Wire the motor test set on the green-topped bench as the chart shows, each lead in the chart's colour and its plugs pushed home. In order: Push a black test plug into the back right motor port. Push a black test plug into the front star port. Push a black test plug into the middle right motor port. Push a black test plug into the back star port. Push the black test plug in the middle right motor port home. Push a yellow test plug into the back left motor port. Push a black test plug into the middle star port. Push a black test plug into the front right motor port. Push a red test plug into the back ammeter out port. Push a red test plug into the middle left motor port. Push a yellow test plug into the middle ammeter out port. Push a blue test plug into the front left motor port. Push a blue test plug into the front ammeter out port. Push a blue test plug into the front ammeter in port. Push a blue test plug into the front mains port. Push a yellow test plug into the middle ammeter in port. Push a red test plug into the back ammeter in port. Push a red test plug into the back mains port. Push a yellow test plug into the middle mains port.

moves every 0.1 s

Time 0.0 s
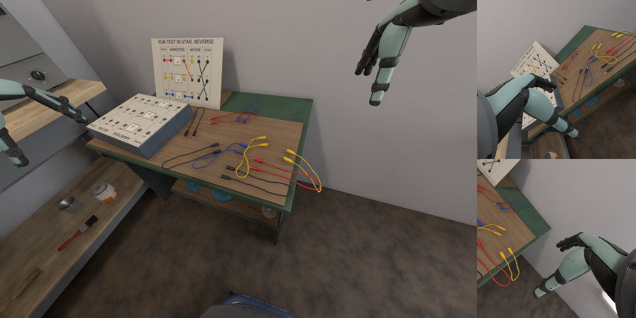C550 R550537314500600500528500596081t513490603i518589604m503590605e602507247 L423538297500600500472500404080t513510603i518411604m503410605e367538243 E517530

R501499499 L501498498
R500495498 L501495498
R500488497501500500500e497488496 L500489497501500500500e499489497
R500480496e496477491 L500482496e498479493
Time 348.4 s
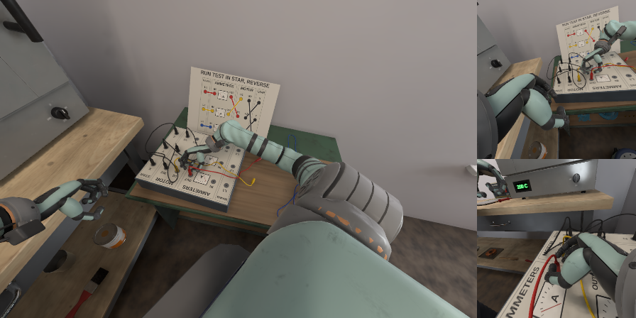C552 R471625328478563425405502530006t515526590i515554592m505537562e570603323 L437598286546588511524500403011t514478590i514443592m506464562e399594197 E454546

Rt500503500
Ri500496500
R501499499
R501500499t500502500
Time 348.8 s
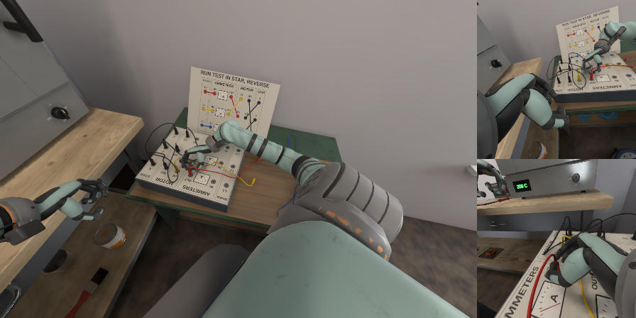C552 R471625328478563425405502530001t515529590i515548592m505537562e569603323 L437598286546588511524500403011t514478590i514443592m506464562e399594197 E454546

R500501499t500500499i500498499
R500502499t500506497i501493496m500500498
R500503498t501510494i502489494m500500497
R500504498t501511494i502489494
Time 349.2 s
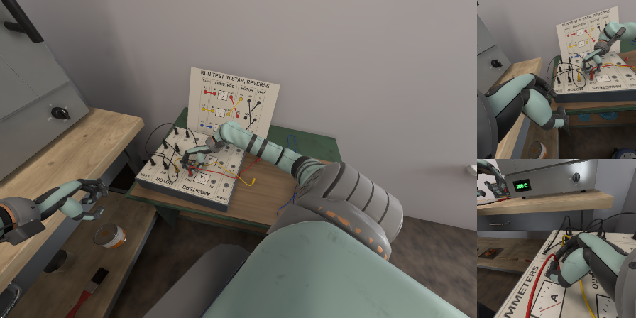C552 R471626328478563425405501530000t516530589i516546590m505536560e569604323 L437598286546588511524500403011t514478590i514443592m506464562e399595197 E454546

R500506498t501510495i502490495m500500497
R500507498t500508497
R501507498i501493497m501500497
R501505499t500507498
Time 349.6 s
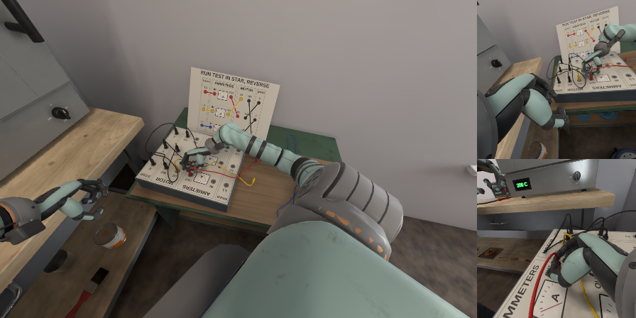C552 R471627328478563425405501530000t516532588i516544589m505536558e569605322 L437598286546588511524500403011t514478590i514443592m506464562e399595197 E454546

R501505498m500500497
R501505498t499506499i499494498
Rt499505500i498495498m500500498
Rt498503500m500501498
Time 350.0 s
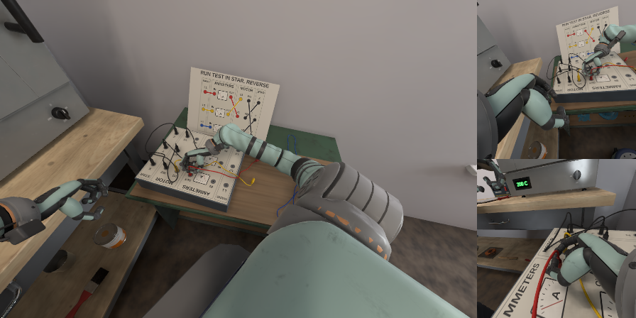C552 R471628327478563425405501530000t517534587i518543590m505536554e569605322 L437598286546588512524500403011t514478590i514443592m506464562e398595197 E454546

Rt498502500i499496498
Rt498501501i499498500
R501499500500500500500t499500501i500499500
Rt499500501m500500501
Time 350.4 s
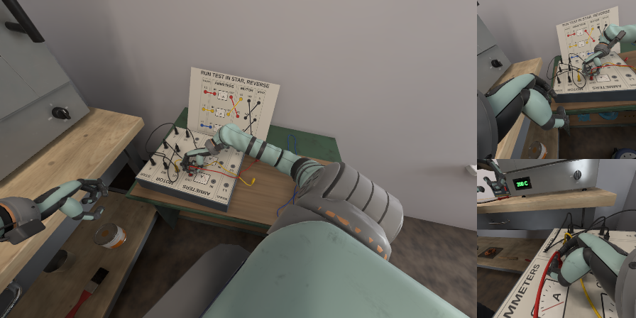C552 R471628327478563426405501530000t516533588i516543590m505537553e569605322 L437598286546588512524500403011t514478590i514443592m506464562e399595197 E454546

hold
Rt499501500m500500502
R501498499
hold
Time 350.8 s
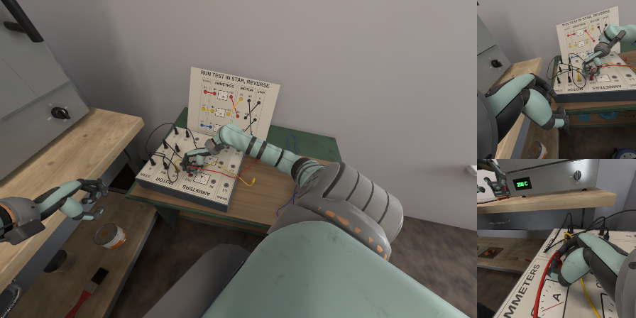C552 R471628327478563426405501530000t516533589i516543590m505537555e569605322 L437598286546588511524500403011t514478590i514443592m506464562e399594197 E454546

hold
hold
hold
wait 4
R500500499i500499500m500500501
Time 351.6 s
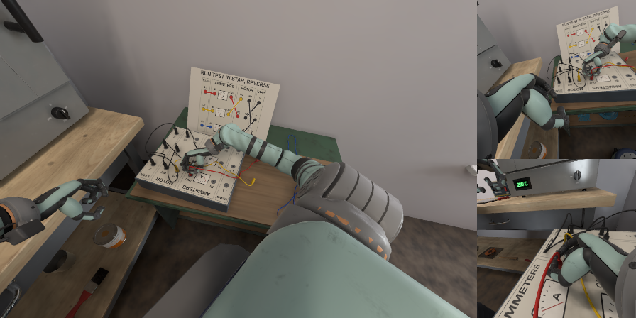C552 R471628327478563426405501530000t516533589i516543590m505537555e569605322 L437598286546588511524500403011t514478590i514443592m506464562e399594197 E454546

R501503500t499497501i499504501m500499503
R501504501t499492501i498511501m500499506
Rt499490502i498513501m500500506
Rt499491502i498512501m500500504
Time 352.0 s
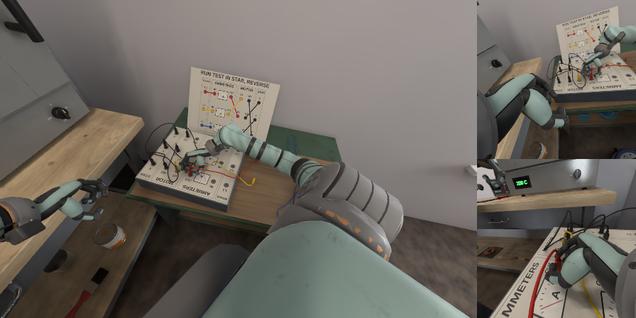C552 R471629327478563426405501530008t515525591i515554591m505537561e569605321 L437598286546588511524500403011t514478590i514443592m506464562e399595197 E454546

Rt499496500m500500502
Rm500500502
hold
Rm500500501
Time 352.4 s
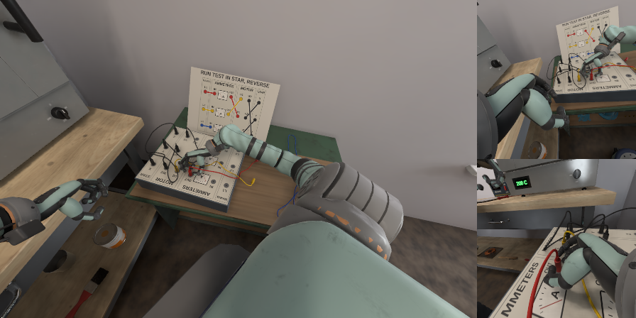C552 R471629327478563426405501530012t514522590i514558591m505536563e569605321 L437598286546588511524500403011t514478590i514443592m506464562e399594197 E454546

R500499499m500500499
Rm500500499
Ri500499500
R501494503
R504485511
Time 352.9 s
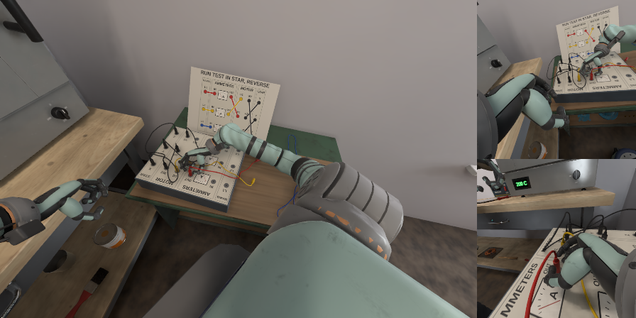C552 R471628328478563425405501530012t514522590i514557591m505536562e569605322 L437598286546588511524500403011t514478590i514443592m506464562e399594197 E454546

R510475518503501499500
R518464520509504497500
R527464518515506494500i500499501
R536479516520508492500
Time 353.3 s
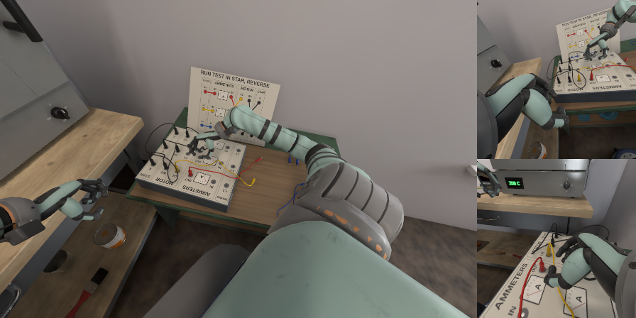C552 R481615337477576440407502537011t514522590i514556592m505536562e577593327 L437598286546588511524500403011t514478590i514443592m506464562e399594196 E454546

R541491515523509491500e537474492
R542495515523509489500i500500499e535476488
R542497515523509488500e532475487
R542498515523509487500e529477486
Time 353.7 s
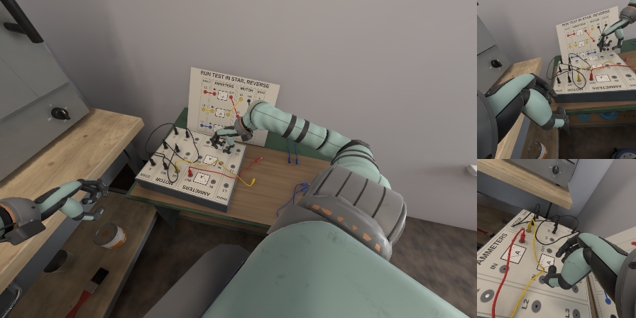C552 R500614346485595474414501550011t514522590i514556591m505536562e594581322 L437598286546588511524500403011t514478590i514443592m506464562e399595197 E454546

R542499516522509486500e524481485
R542499516521510485500e520485485
R542499515521510484500e517489485
R542499515521510483500e513493486
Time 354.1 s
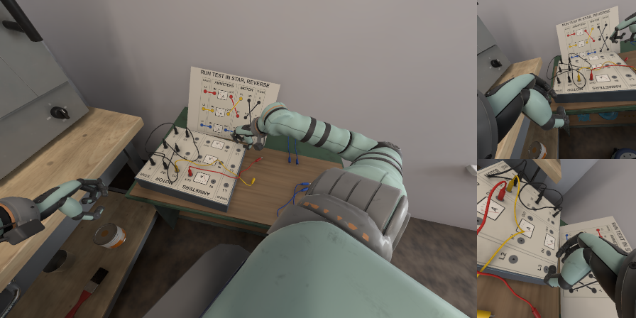C552 R519614354506600507422500563011t514522590i514556591m505536562e604574314 L437598286546588511524500403011t514478590i514443592m506464562e398594197 E454546

R541499516520510482500e511495488
R541501516520510481500
R537510515518510482500
R528528511516509483500
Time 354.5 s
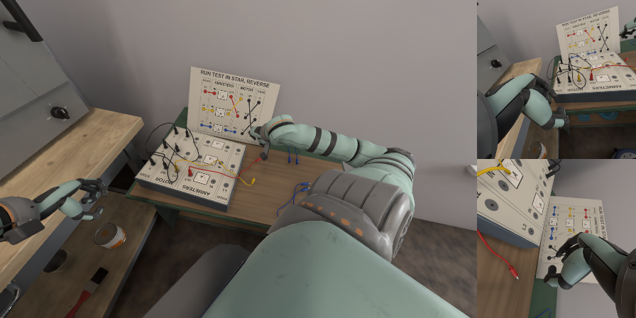C552 R536618363533589531432500574011t514522590i514556591m505536562e608574309 L437598286546588511524500403011t514478590i514443592m506464562e398594197 E454546

R519540507513507485500
R510541503509506488500
R505536500507504491500
R503528499505502494500
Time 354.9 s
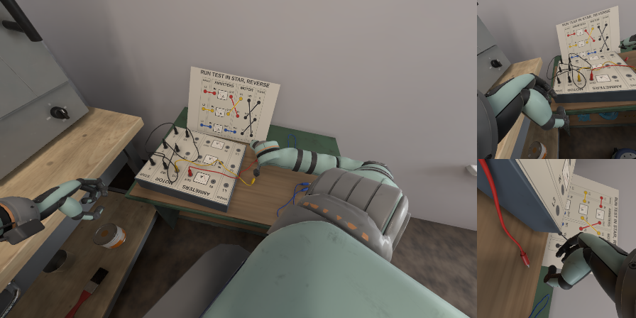C552 R541634365550577539438500579011t514522590i514556591m505536562e604586307 L437598286546588511524500403011t514478590i514443592m506464562e399594197 E454546

R502518499503502496500
R501507498
hold
hold
hold
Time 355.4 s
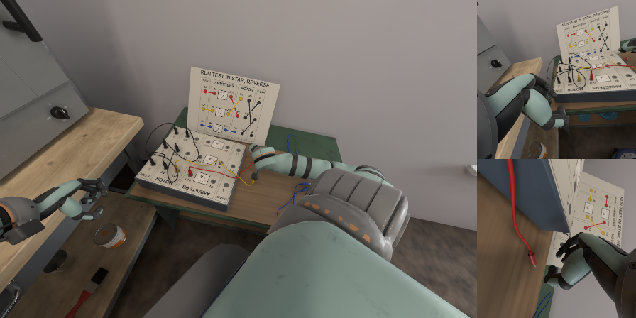C552 R541637365552575540439500579011t514522590i514556591m505536562e602590306 L437598286546588511524500403011t514478590i514443592m506464562e398594197 E454546

R503509500499498501500
R504519501498496503500
R504522501498496503500
R503522500498496502500
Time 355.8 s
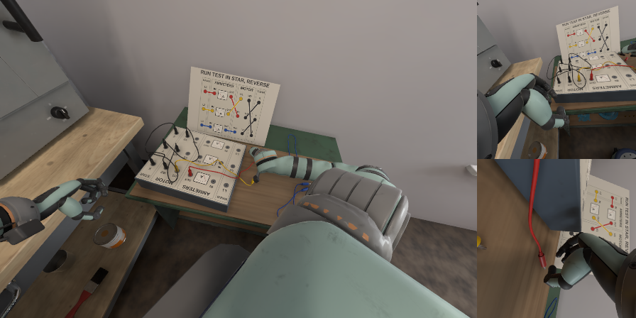C552 R543645365548578540436500577011t514522590i514556591m505536562e603589305 L437598286546588511524500403011t514478590i514443592m506464562e398594197 E454546

R501518500e498501501
R500512499e497503501
R500506498
hold
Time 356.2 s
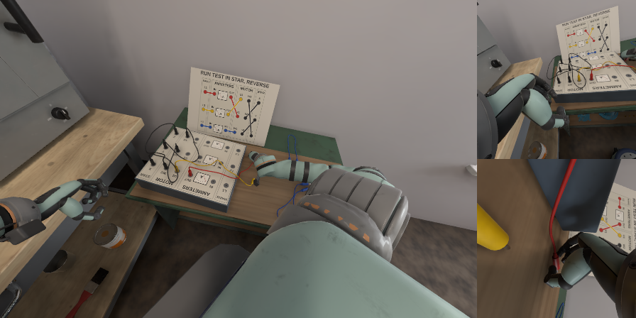C552 R543651366547578541434500576011t514523590i514556591m505536562e602590305 L437598286546588511524500403011t514478590i514443592m506464562e399595197 E454546

Ri500500501
R500501499t501500501
Rt501501501i500499501
Rt501505501i500496501
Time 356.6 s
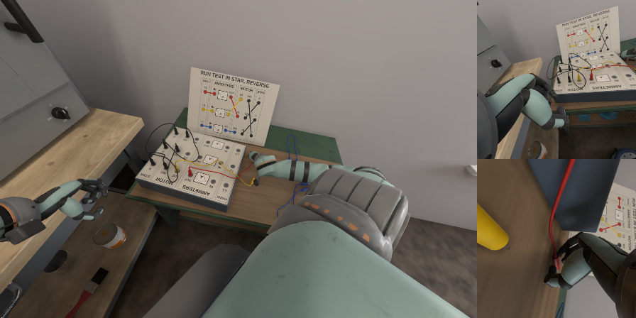C552 R543651366547579541434500576011t514523590i514556591m505536562e602590306 L436598286546588511524500403011t514478590i514443592m506464562e399595197 E454546

hold
Rt501504500i501495500
Ri501494500
hold
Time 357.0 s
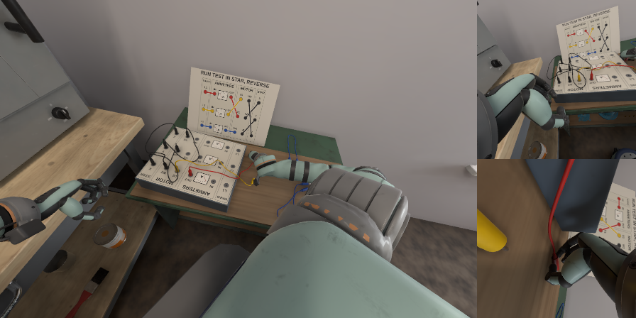C552 R542651366547579541434500575007t514526591i514554592m505536562e603590306 L437598286546588511524500403011t514478590i514443592m506464562e399595197 E454546

Rt501497500i501494500
hold
Rt500497500i501494500
Ri501493499
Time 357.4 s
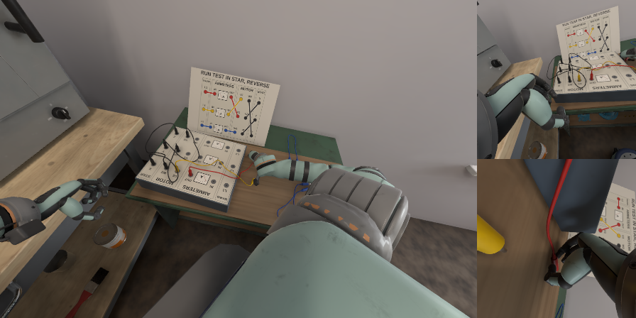C552 R542651366547579541434500575008t515524591i515553593m505536562e603590306 L437598286546588511524500403011t514478590i514443592m506464562e399595197 E454546

hold
Ri501493499
hold
Ri501493499
hold
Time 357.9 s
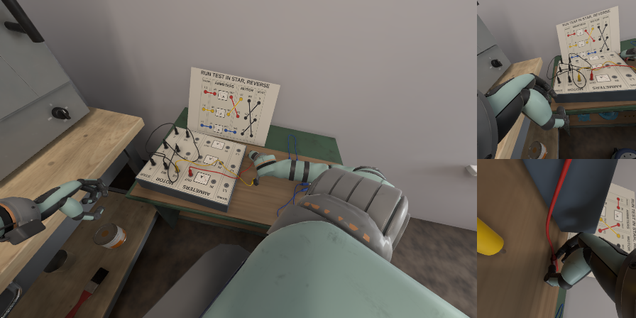C552 R542651366546579541434499575008t514523591i515552593m505536562e603590306 L437598286546588511524500403011t514478590i514443592m506464562e399595197 E454546

Ri501492499
Ri501492498
hold
Ri501492498
hold
hold
Ri501492498
hold
hold
Ri501492498
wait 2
Ri501494498
Rt500504498i501493496
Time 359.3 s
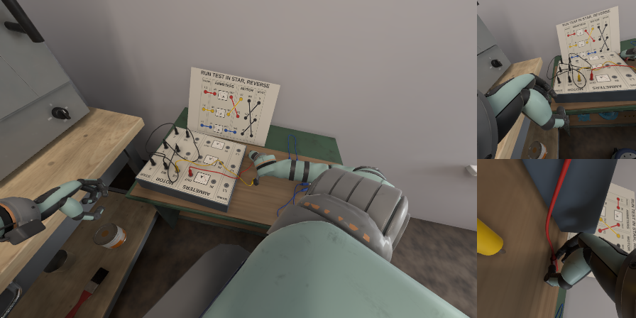C552 R542651366546579541434499575007t514524591i515550593m505536562e603590306 L437598286546588511524500403011t514478590i514443592m506464562e399595197 E454546

Rt501508497i502490494m500500498
Rt501511496i503487493m500500497
Rt501508497i502490495
Rm500500497
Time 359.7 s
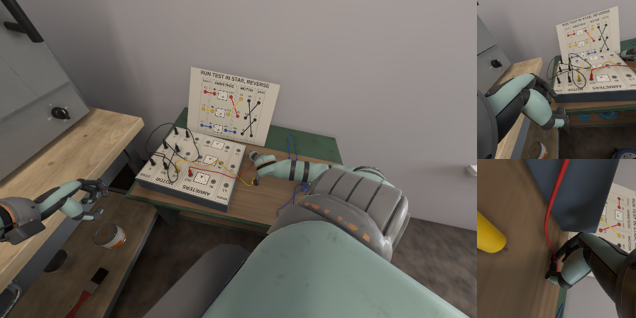C552 R542651366547579541434500575002t515527590i515548591m505536559e603590306 L437598286546588511524500403011t514478590i514443592m506464562e399595197 E454546

Ri502489495
Rt501508497m500500497
Rt501508496
hold
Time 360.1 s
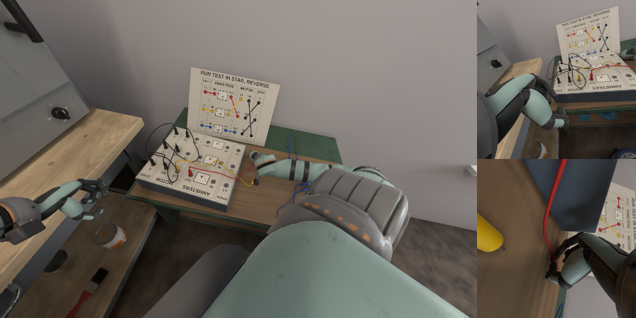C552 R542651367547579541435500576002t515528590i517547592m506536556e603590306 L437598286546588511524500403011t514478590i514443592m506464562e399595197 E454546

R501502497t501509496i501488494m500500498
R501493497499500500500
R500480497499500501500
R492464498496498505500t501507496i502491495m500501498
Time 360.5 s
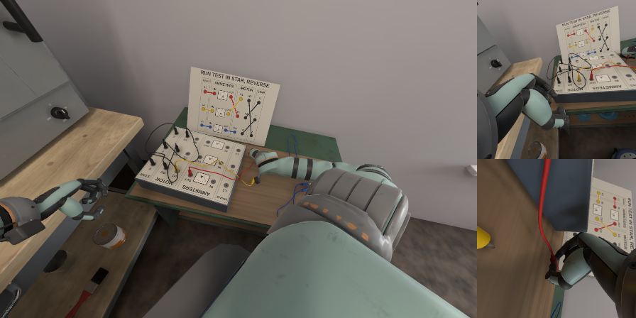C552 R542647366546579540435500576002t515527590i515547592m506536555e604588305 L437598286546588511524500403011t514478590i514443592m506464562e399594197 E454546

R483455497492497508500t501506497i502493496e505470517
R477450497490496511500t501507497i502492496e503465520
R475448496489496512500t501508496i501492495e502463519
R473448496488495513500t501509496i500491494
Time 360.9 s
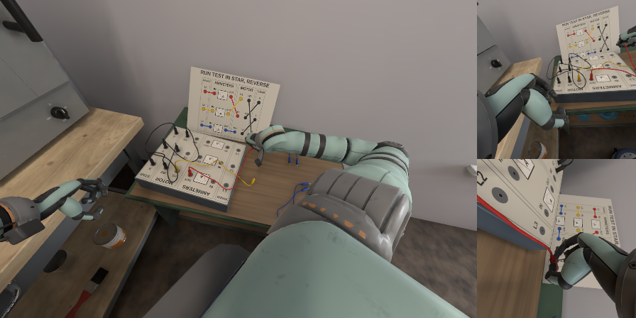C552 R531624364528592528430500571002t515527590i517546592m506537553e606573313 L437598286546588511524500403011t514478590i514443592m506464562e399594197 E454546

R471450496486495513500t501510495i500490493
R466461495484494515500i500490494
R460475494482493517500
R458483494480493517500
